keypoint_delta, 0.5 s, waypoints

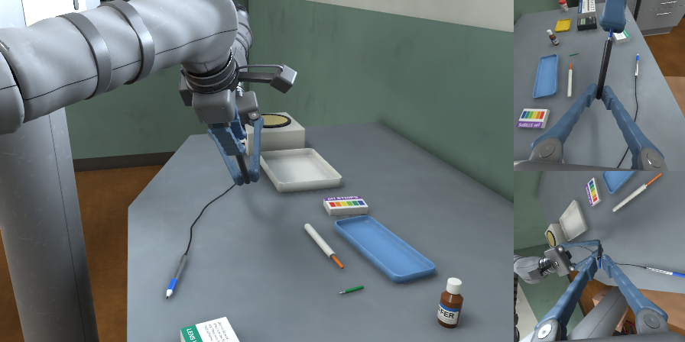R -35 239 726, 14 76 63, 0 64 -77, 10. L -20 328 807, 19 60 -77, -97 22 -7, 10. Camera 427, 0 37 93, 100 0 0

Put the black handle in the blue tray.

R500500500515509486485490515 L500500500504499500496501500
